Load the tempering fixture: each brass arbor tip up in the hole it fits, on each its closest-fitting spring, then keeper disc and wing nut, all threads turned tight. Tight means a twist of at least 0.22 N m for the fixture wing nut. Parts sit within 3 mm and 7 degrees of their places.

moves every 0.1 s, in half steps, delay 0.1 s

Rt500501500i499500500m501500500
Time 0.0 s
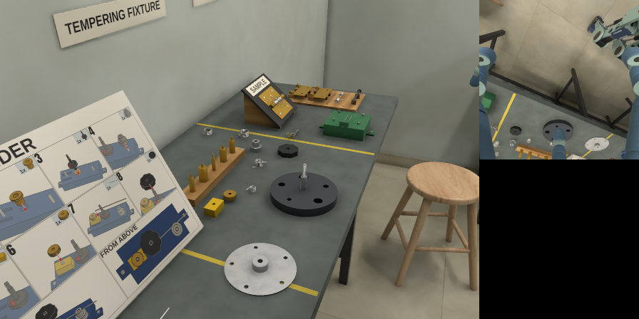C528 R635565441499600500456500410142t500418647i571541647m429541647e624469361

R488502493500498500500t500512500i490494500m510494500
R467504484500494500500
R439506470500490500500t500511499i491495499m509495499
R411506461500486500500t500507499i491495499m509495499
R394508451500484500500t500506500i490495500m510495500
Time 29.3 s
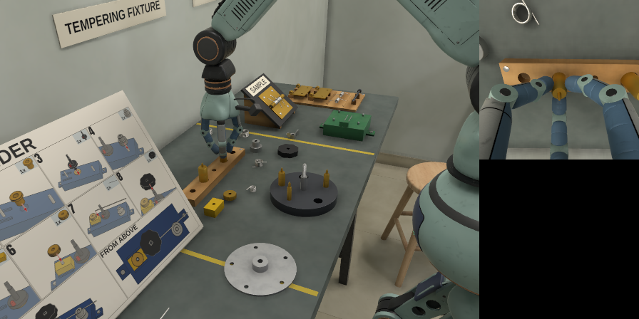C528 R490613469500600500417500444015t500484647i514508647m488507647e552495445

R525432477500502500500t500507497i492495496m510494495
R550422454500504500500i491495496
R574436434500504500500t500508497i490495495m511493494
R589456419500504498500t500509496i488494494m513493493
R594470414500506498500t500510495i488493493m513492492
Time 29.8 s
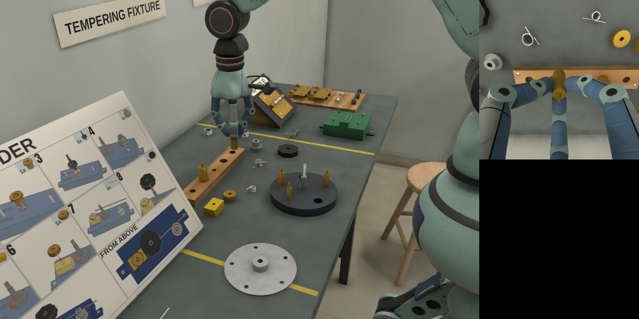C528 R502596458499600500416499446013t500485646i513507646m488507646e570479435

R595476412500506498500
R597476411500506498500
R597478411498506499500
R594494416498506499500
R587516422498506499500
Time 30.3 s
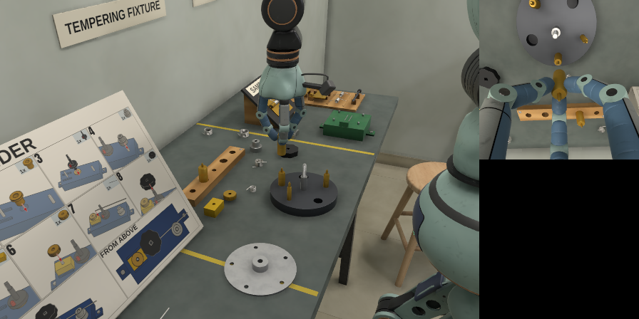C528 R525590437499600501413500450013t500485646i513507646m489507646e589469427

R563554440
R540582463
R518578483
R507558494
R501530498
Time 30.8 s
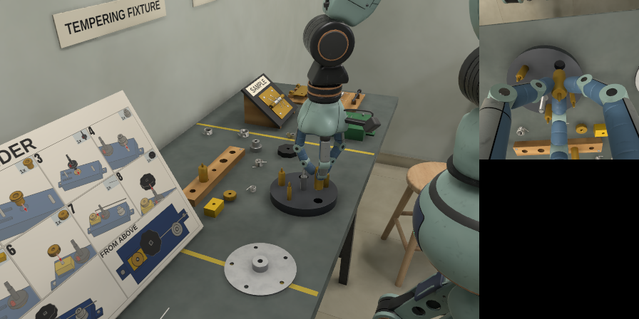C528 R540606423500600500412500452013t500485646i513507646m489507646e585470425

hold
hold
hold
R499502502
R499506502
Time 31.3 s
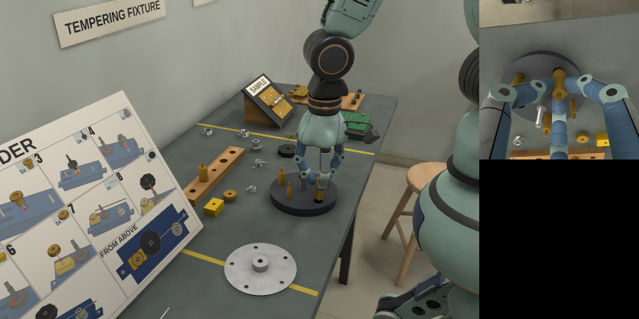C528 R540608423500600500412500452013t500485646i513507646m489507646e584471425

R499508502
R500510500
R500514500
R500516500
R500516500i487494493
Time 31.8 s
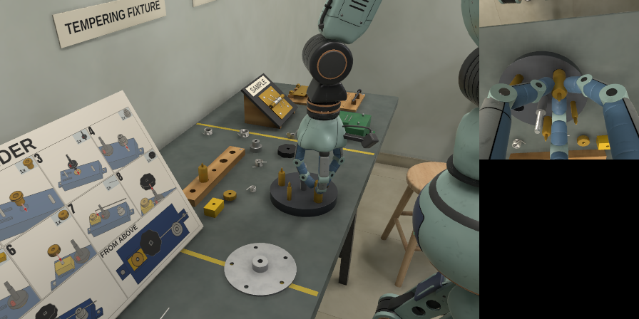C528 R540611424500600500412500453013t500485646i513507646m489507646e581472425

R502514500
R500508500
R500502500
hold
hold
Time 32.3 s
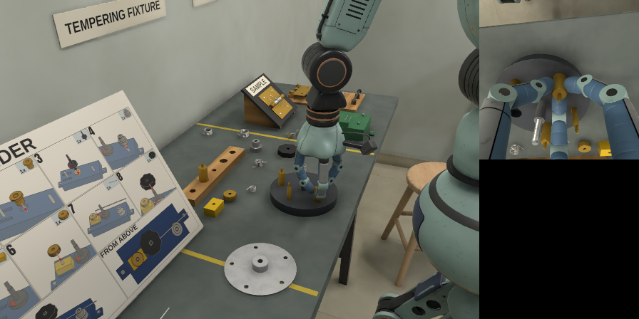C528 R540614424500600500412500453013t500485646i513508646m489507646e578473425

R500500500t500505498i493497497m507496497
Rt500499500i499500500m501500500
Rt500498500i502501500m498501500
Rt500496500i504502500m497502500
Rt500494500i505503500m493504500
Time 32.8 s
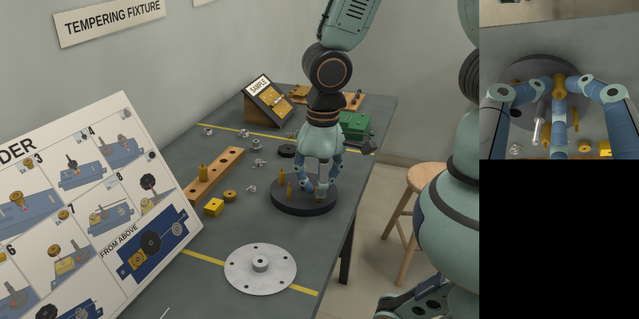C528 R540614424500600500412500453017t500483646i515508646m487508647e578473425

Rt500494500i505503500
Rt500497500i503502500
hold
R500488500
R500464500
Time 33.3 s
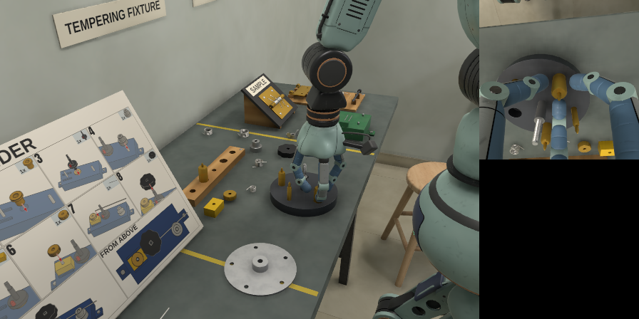C528 R540614424500600500412500453029t500478646i519511646m481511647e578473425

R489440505t500497500i503501500m497501499
R470426512
R438438524500498500500m498501500
R403464539502496500500
R380488547501494498500
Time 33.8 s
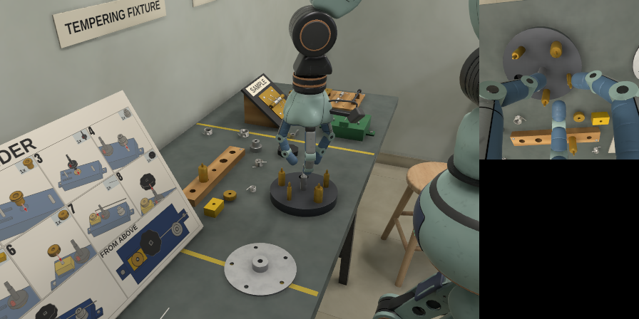C528 R531598427500600500413499452034t500475646i522512646m478512646e588469425

R374500549500494500500
R374504549500494500500
R377504550500494502500
R378510548500494502500
R384518546500494502500
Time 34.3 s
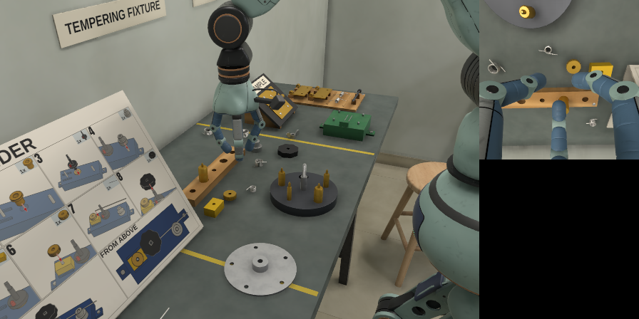C528 R497598440501600499415500447035t500475646i522512646m478512647e566480430

R406528537502494501500
R442536523
R474530511
R491514504
hold
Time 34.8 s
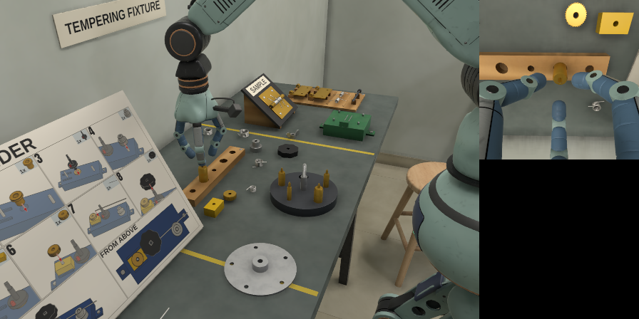C528 R480605447501600500417501444035t500475646i522512646m478512647e550494434

hold
R501518498
R501536496t500504501i496498501m505497500
R500542498
R500536500t500504500i496498500m505497500
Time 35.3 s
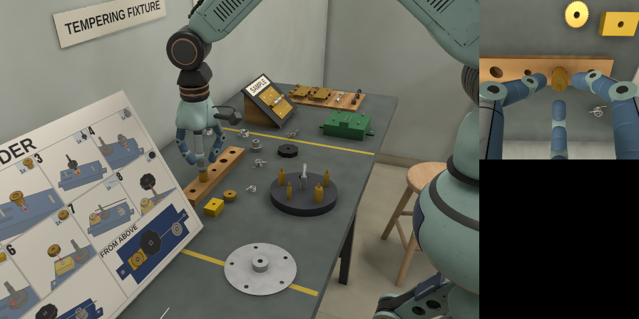C528 R480610447501600500417501444031t500476647i521512647m480511647e549495434

R500520500t500506500i495497500m505497500
Rt500506500i495497500m505497500
Rt500505500i495498500m505497500
Rt500503500i495497500m501499500
Rt500503499i497499499m503498499
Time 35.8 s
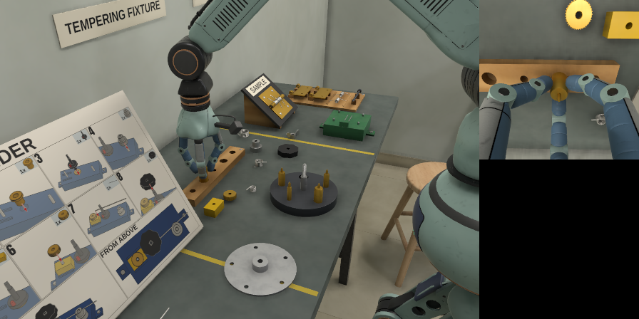C528 R480614447500600500417501444018t500483647i515508648m485508648e547497435

Rt500507497i493496496m508495496
R500496500t500510495i489494493m514493492
R500480500i490494494m512493493
R504460499t500508496
R527442499500496500500
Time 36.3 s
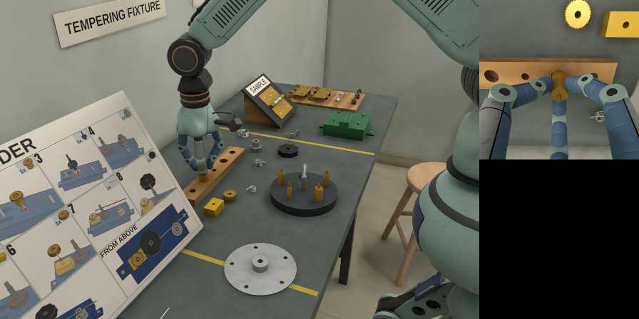C528 R480611447500600500417500444016t500484647i514508647m486508647e547497435

R554436501498490500500t500508496i489494495
R585450501498486500500t500510496i488494494m513492493
R607474499500484500500t500511495i487493493m514492492
R619490498501482498500i486492493m515491492
R619496498500480498500i486492492
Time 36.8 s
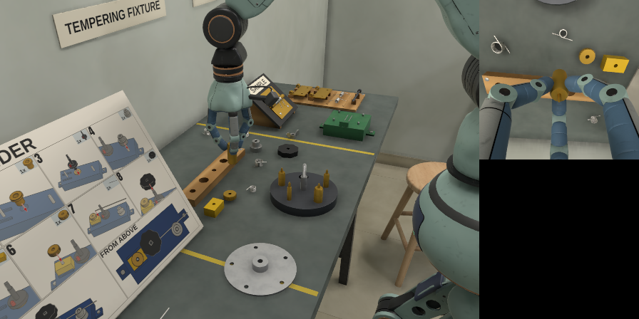C528 R503599447499600500425500434016t500484647i514508647m487508647e568480433

R619500498500480498500
R617504499500482498500
R609520499500482498500
R591534499500484498500
R557540498
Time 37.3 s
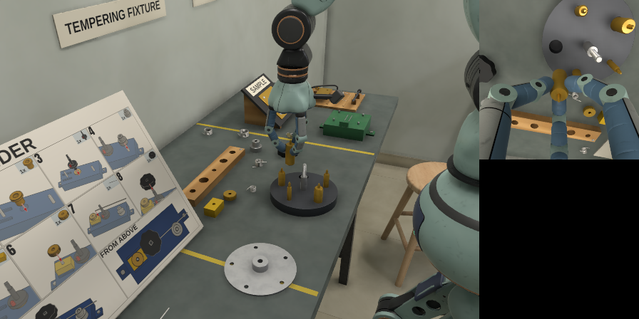C528 R531602447499600500436499423016t500484647i514508646m487508647e582472431

R525536500
R508524500501498498500
hold
R500500500500500500500
hold
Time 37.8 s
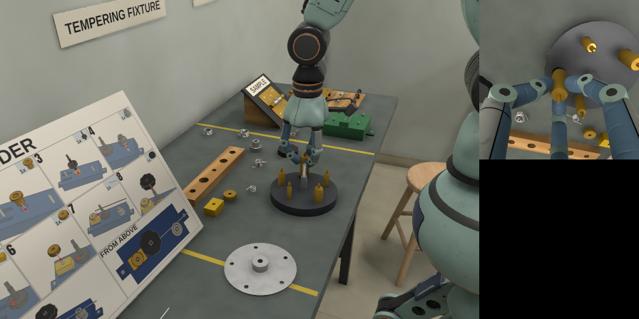C528 R536609447500600500439500421016t500484647i514508646m487508647e581473432

hold
R498502500
R498506500
R498508500
R499508502
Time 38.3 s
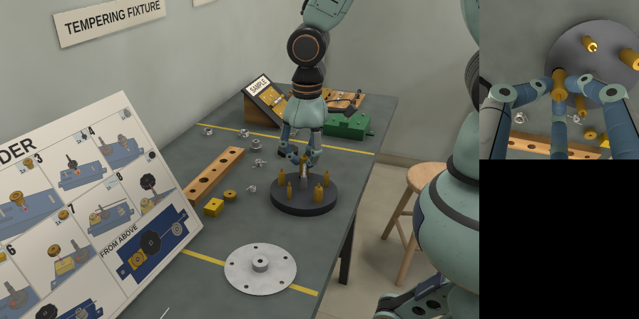C528 R536610447500600500438500421016t500484647i514508646m487508647e579473433

R500512500
R500516500
R500518500
R500514500
R500508500
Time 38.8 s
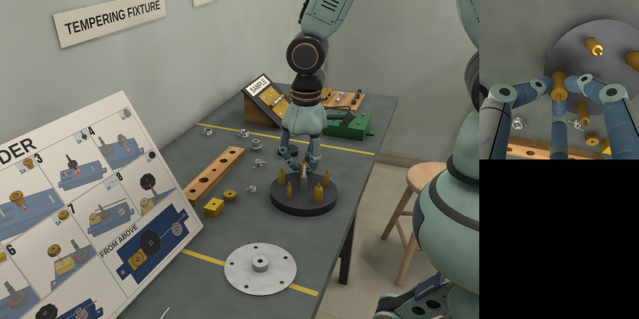C528 R536614447500600500438500421016t500484647i514507646m487508647e576475434

R500502500i486493492m514490491
hold
hold
R500500500t500506498i493497497m507495496
Rt500501500i500500501m500501500
Rt500498500i502501500m498501500
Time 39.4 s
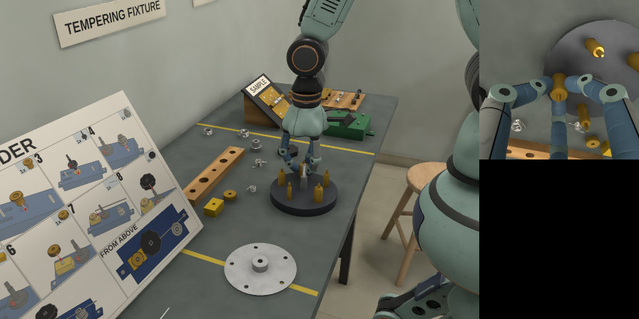C528 R536614447500600500438500421016t500484647i514508647m486508647e576475434

Rt500496500i504502500m497502500
Rt500492499i506504499m493504499
Ri506504499
Rt500496500i503502500m496503500
Rt500499500
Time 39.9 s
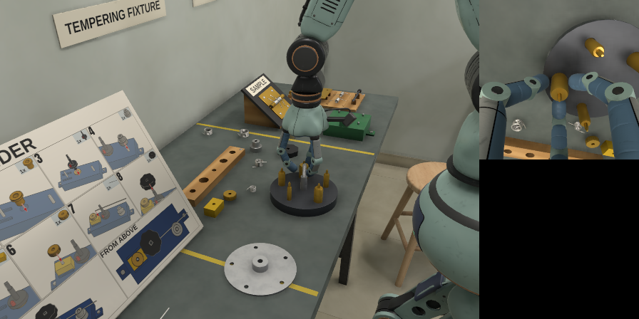C528 R536614447500600500438500421031t500476646i521512646m480512646e576475434

R500488500
R500466500
R493446498500504500500m500499500
R478434495500510500500
R448452491500524500500
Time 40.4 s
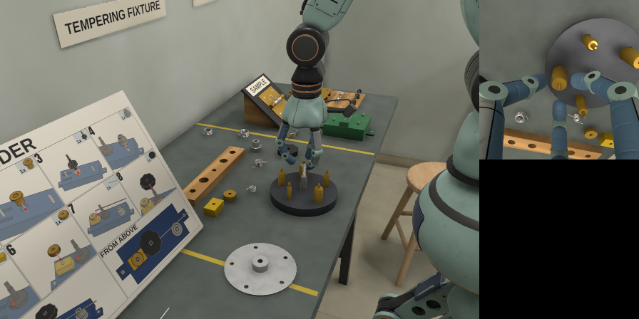C528 R535606447500600500437500423032t500476646i521512647m479512647e583472431

R413488483500540500500
R396526479500548498500
R398550479500546500500
R421558483500538502500
R456554491499522502500
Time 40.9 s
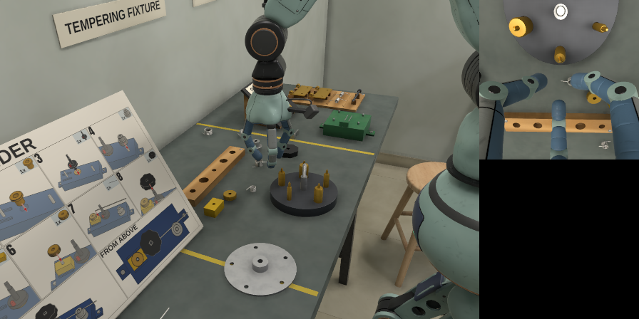C528 R512608442501600500413501450032t500476646i521512647m479512647e565481432

R483538496499508502500
R496518499
hold
hold
R498516500500506500500
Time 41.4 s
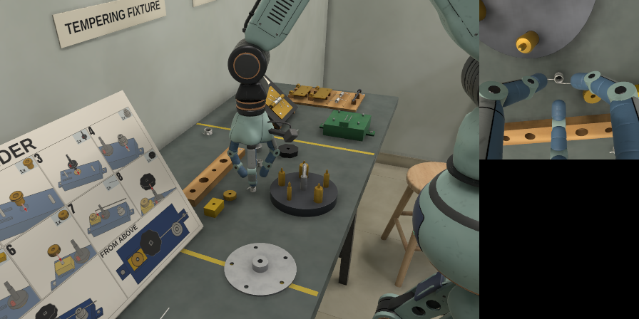C528 R508615441500600500410500456032t500476646i521512647m479512647e561484432

R497532503500510500500t500505500i495498500m505498500
R497536503500508500500
R498530500t500505500i495498500m505498500
R502518500t500505500i495497500m505497500
Rt500505500i496497500m505497500
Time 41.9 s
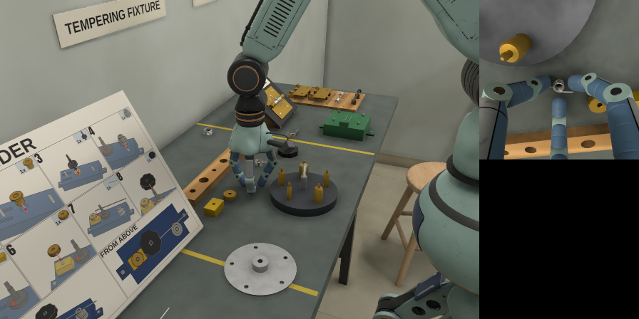C528 R507622441500600500408500461023t500481646i517510647m483510647e556488433

Rt500505500i495497500m505497500
R500500500t500505500i495497500m505497500
Rt500505500i495497500m505497500
Rt500501500i498499499m502499499
Rt500503497i494497496m506497496
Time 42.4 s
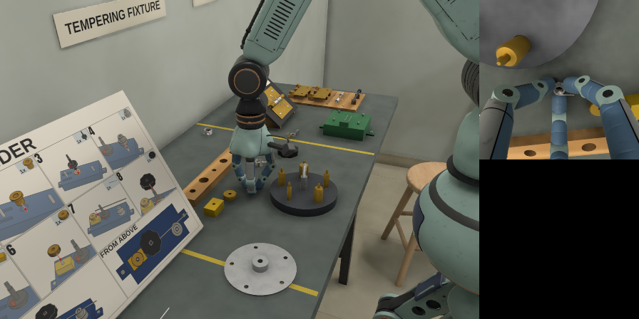C528 R507622441500600500408500461011t500487647i512507648m488507648e556488433

Rt500506496i491495494m509495494
hold
R500490500
R500472500
R503450495500490500500
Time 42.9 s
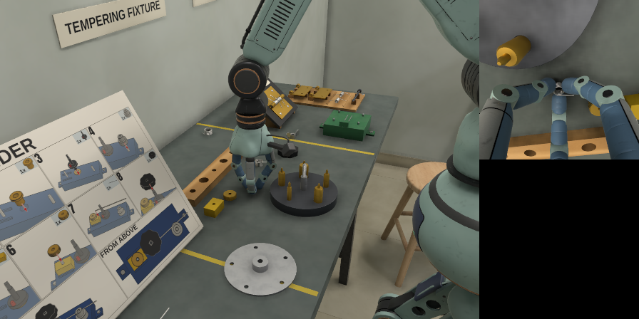C528 R507622441500600500408500461009t500487646i511506646m489506646e556488433

R510428489500474500500i493496496
R522430482500454500500
R531448476500432500500
R536466470500420498500
R537478468500416498500
